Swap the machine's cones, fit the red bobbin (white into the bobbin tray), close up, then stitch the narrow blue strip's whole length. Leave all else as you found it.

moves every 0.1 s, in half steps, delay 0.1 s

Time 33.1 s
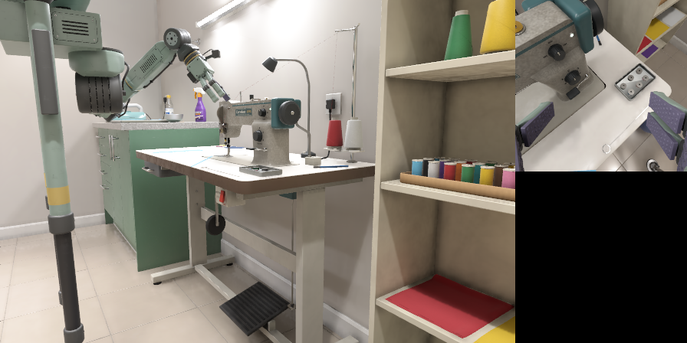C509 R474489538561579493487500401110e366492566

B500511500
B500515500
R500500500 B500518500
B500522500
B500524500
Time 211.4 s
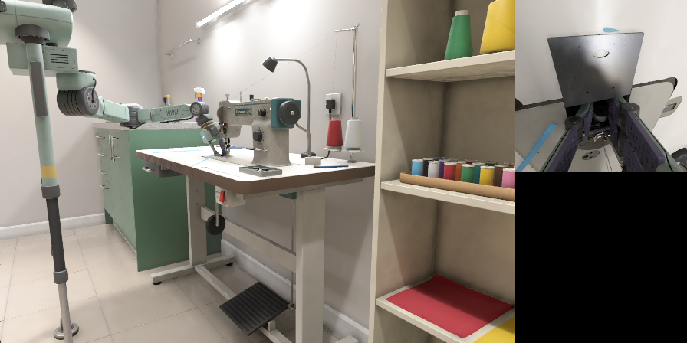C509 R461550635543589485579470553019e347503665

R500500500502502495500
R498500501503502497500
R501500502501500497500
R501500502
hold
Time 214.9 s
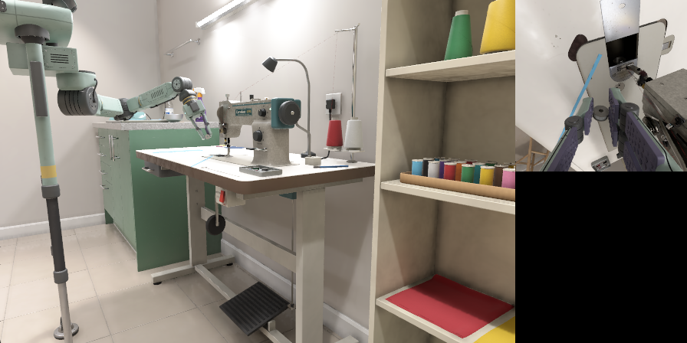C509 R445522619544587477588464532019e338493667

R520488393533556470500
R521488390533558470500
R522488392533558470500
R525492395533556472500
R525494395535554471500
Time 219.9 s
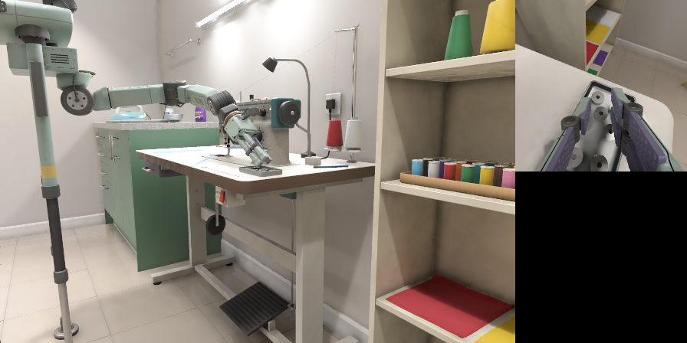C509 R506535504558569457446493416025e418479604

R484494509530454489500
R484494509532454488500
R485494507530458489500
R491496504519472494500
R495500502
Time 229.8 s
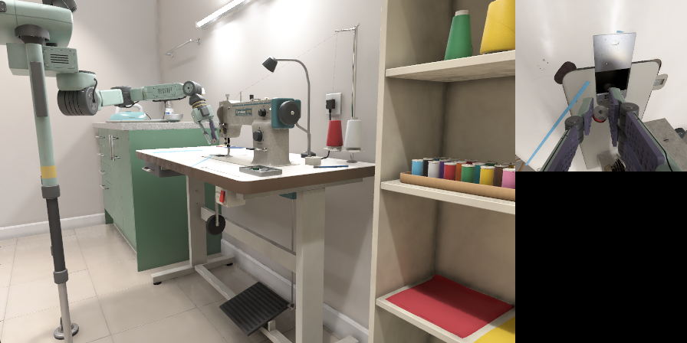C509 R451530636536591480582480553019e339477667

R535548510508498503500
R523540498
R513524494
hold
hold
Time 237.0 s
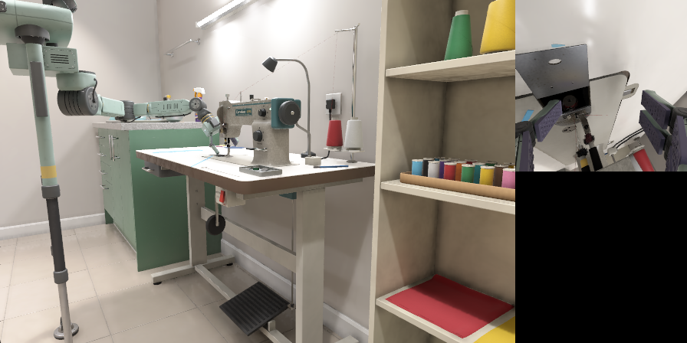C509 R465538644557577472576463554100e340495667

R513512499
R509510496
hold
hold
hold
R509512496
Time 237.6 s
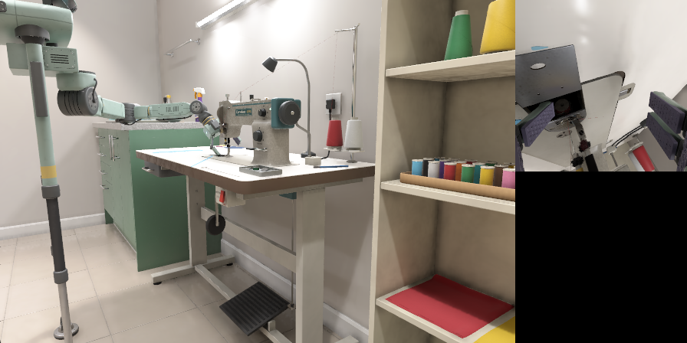C509 R467540644560575472575460552110e341498666

R522524490
R527532488
R526530489
R516518493
R509504491
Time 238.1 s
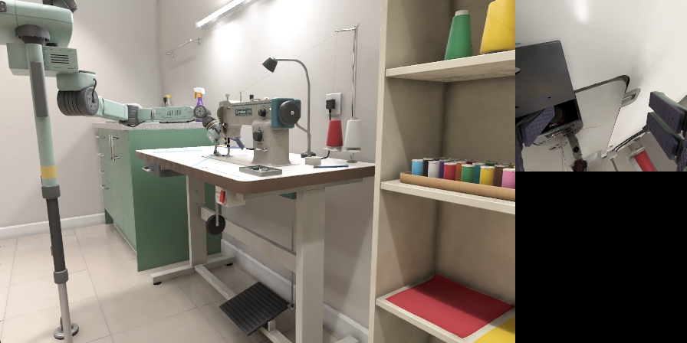C509 R472546642560575472575460552110e346500666

R506498493
R505498491
R506498489
R508498488
hold
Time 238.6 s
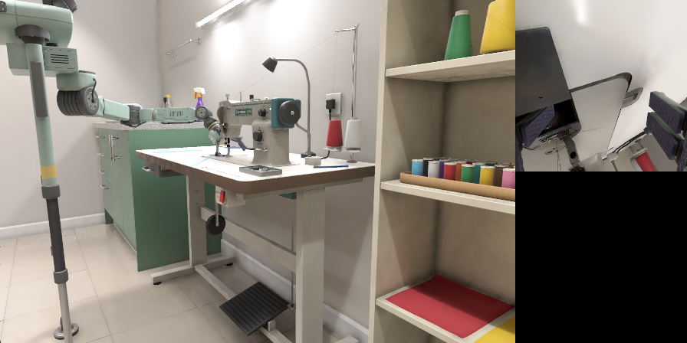C509 R474547640560576473575459552110e347500665

R502500495
R500500500
R498502505
R501504506
R502506504
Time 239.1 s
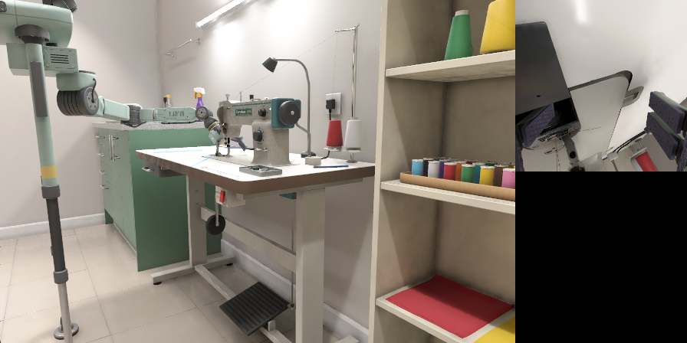C509 R474547640560575472575460552110e348500665

R506504495
R509502490
R507500490
R504500494
R498498501
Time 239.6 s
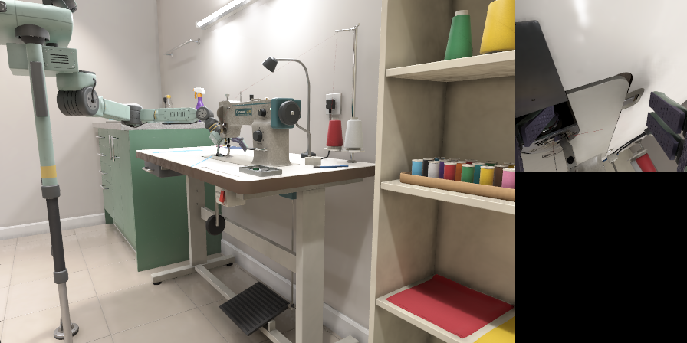C509 R475548640559576473575460552110e349500665

R494496505
R493490503
R493486499
R499490492
R506496489
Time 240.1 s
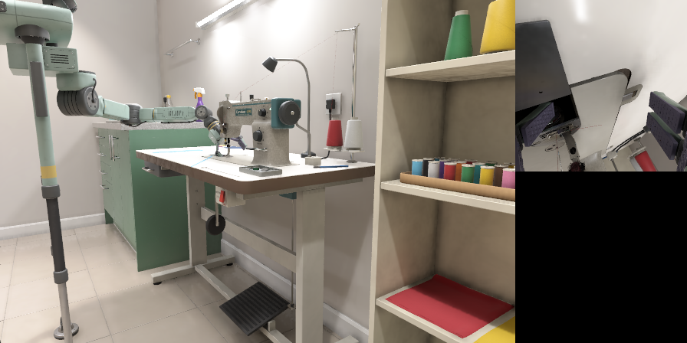C509 R474546640560575473575459552110e347500665

R507500490
R504500494
R499500503
R493500510
R491496504500502500500
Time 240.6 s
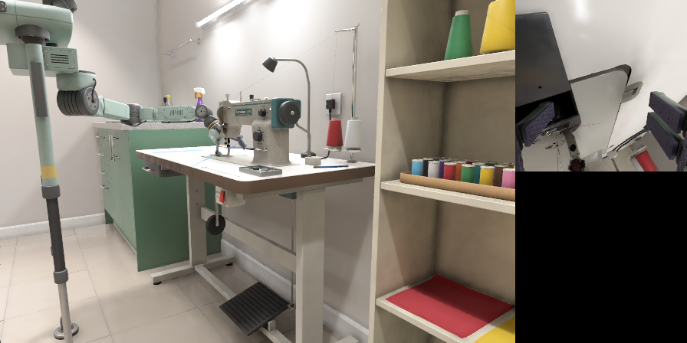C509 R474545640560575472575460552110e348499665

R491492495503508501500
R493490490505510502500
R494490487505510502500
hold
hold
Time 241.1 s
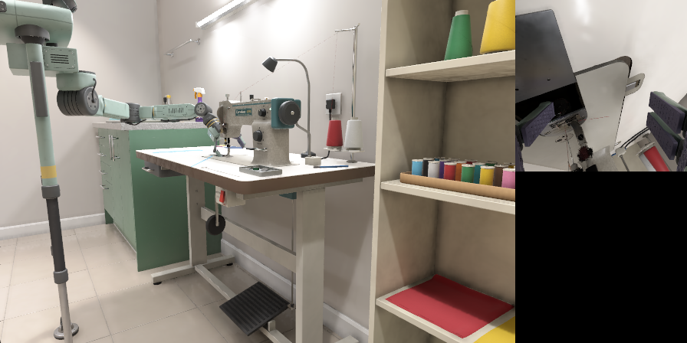C509 R472543638557577471579459545110e347498666

hold
R503502497
R506502495
R507506497
R505508498
R504510500
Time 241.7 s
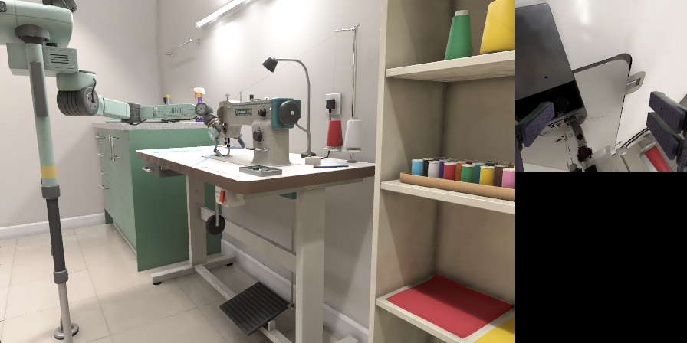C509 R473544638557577471579459545110e348498665

R505508502
R509504505
R510502507
hold
R505498506
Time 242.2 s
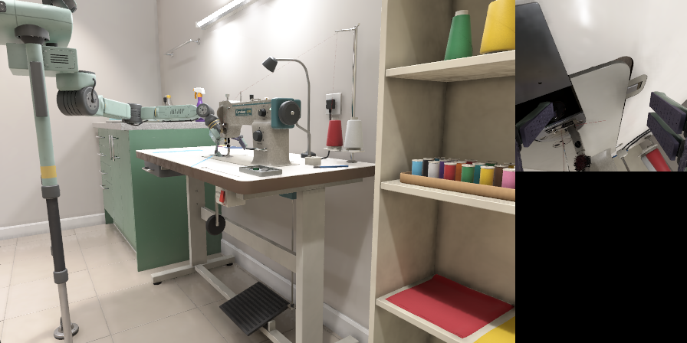C509 R474545638556577470580460545111e350499665

R496494511
R482486514
R469468518
R466458517
R477468512
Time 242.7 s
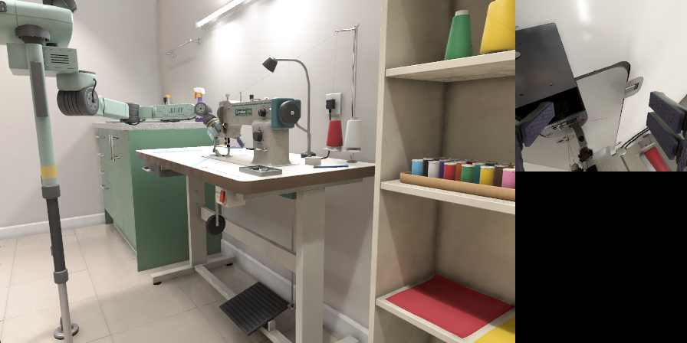C509 R470542640557577471579459545110e345497666

hold
hold
hold
R494500527487504501500
R486500552475506502500
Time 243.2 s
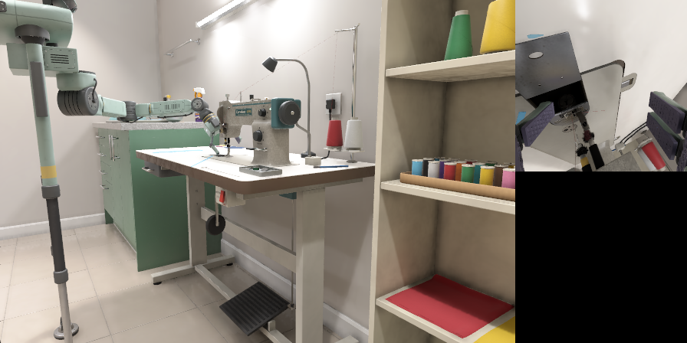C509 R467538642557577471579459545110e343495667

R484500562471506504500
R485502559473508503500
R490508542481506502500
R496516520489502500500
R499518507
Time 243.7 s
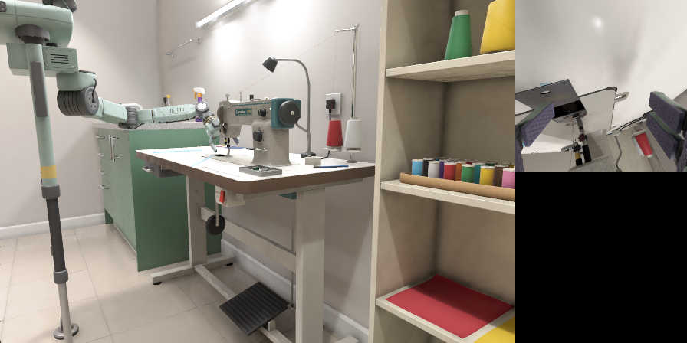C509 R464539656552570451583471548110e344504665

R501520502
R509514490
R514508478501500502500
R522508471
R522506471
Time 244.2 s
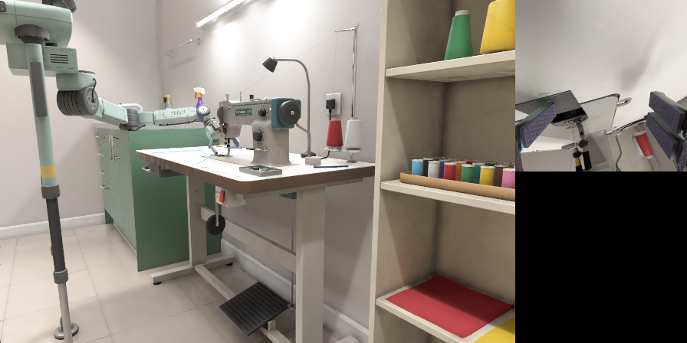C509 R465542655552569449583474549110e345505665

R520504471
R522504471
R522504471
R519502474
R511490486
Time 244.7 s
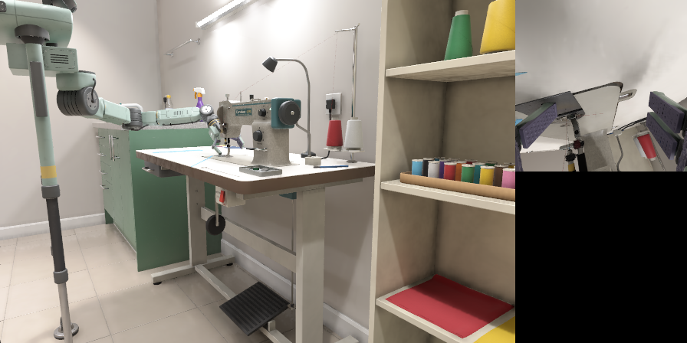C509 R470542647551569449584474548110e349505664

R503480497
R500472500
R497472503
R497482503
hold
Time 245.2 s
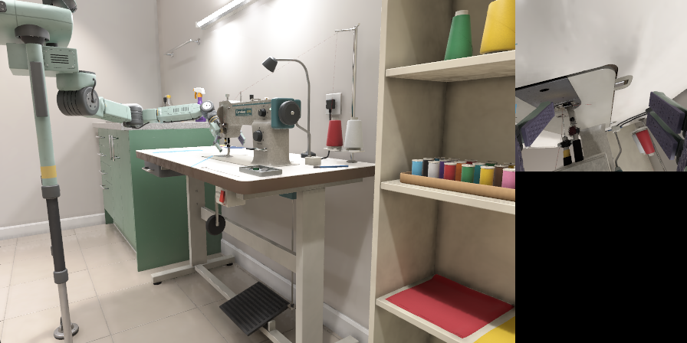C509 R471537645552569449583473548110e350502665

hold
hold
R482474528501502497460
R463452554504508494460e474492505
R457452550513530479460
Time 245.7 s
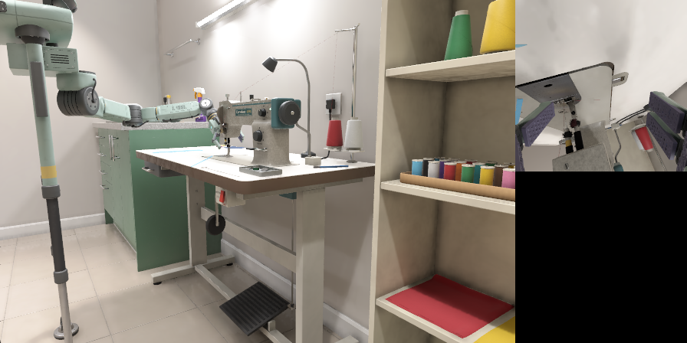C509 R468532650552569449583471547108e349501665

R464470523522552466460
R468480512530562458460
R469480509530566454460
R472482506528566455460
R474484505531566456460
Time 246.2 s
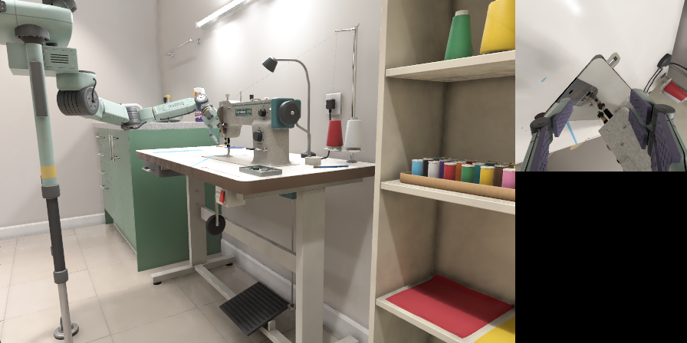C509 R458524656547564439577437494067e346504665

R476486504530564454460
R480486505531566451460
R497488503529564448460
R513490501527558444465
R523492496526556440500
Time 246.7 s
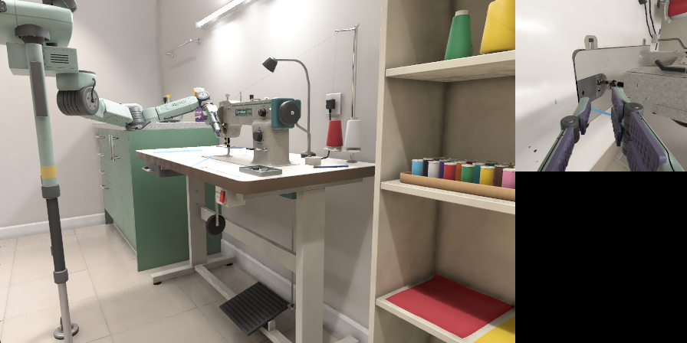C509 R455520657537563431523422441022e351505664

R527490497526556440500
R531490495525556438500
R531492495527556438500
R530494498525554438500
R530490498525556438500
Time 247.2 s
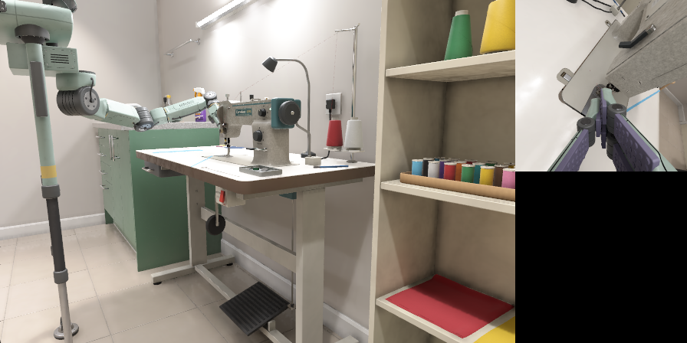C509 R462518656535559427449447433000e362505661

R531490495524556437500
R532492492523552439500
R533496481519540454500
R533496470514528467500
R521498478508514483500
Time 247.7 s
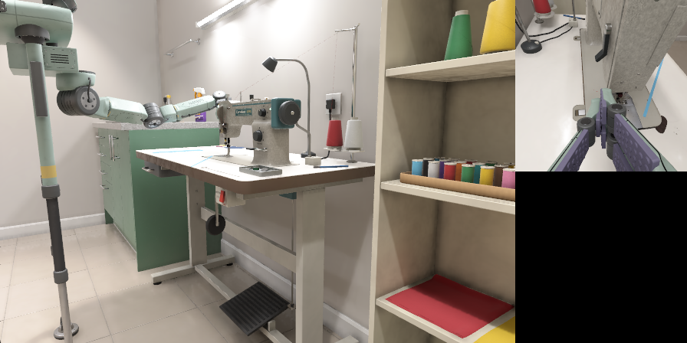C509 R471516653530557424408495460000e375501655

hold
hold
hold
R514500478
R529500456
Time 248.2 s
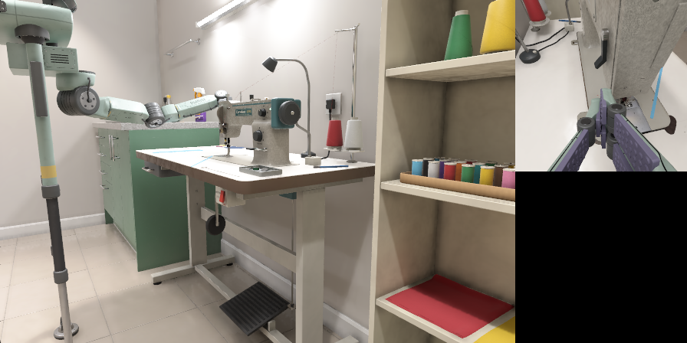C509 R473516650530557424407500464000e377501654

R531500451497500499500
R527500457492500497500
R524502465482500495500
R521502469474500490500
R522498466468500488500
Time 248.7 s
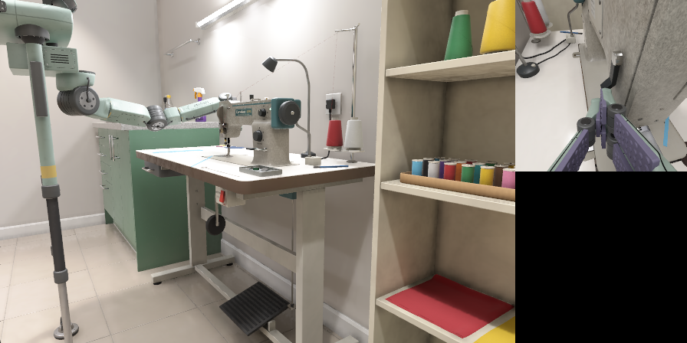C509 R480516640531550419407500464000e381504652

R520492467467500486500
R517486470467500486500
R516482471466500487500
R513478475466500487500
R511476480470500487500
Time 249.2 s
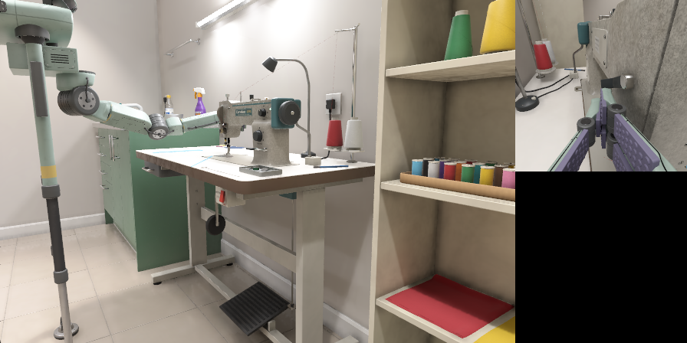C509 R485514632536518408407500464000e383514647

R505482487482500493500
R503492497
R497500503507500501500
R493510510515500504500
R491522515518500507500
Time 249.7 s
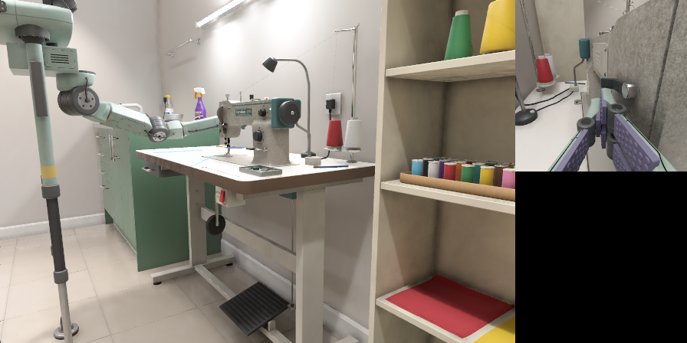C509 R485512631536511407407500464000e384517645

R491524515518500507500
R493516510
R497504503503500503500
hold
hold
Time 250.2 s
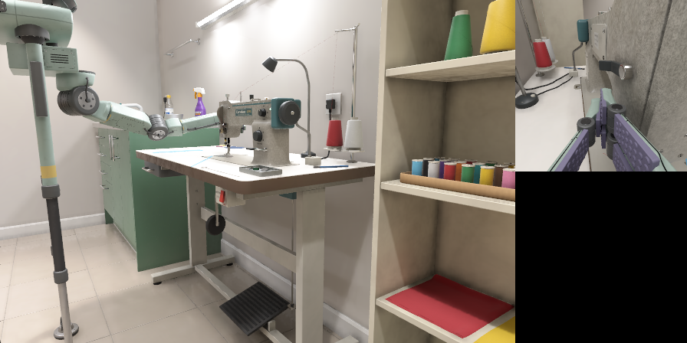C509 R484516633535522409407500464000e383515647

hold
hold
R483490540507500501500
R463478580515500504500
R449472591518496507500
R441476574517492510500
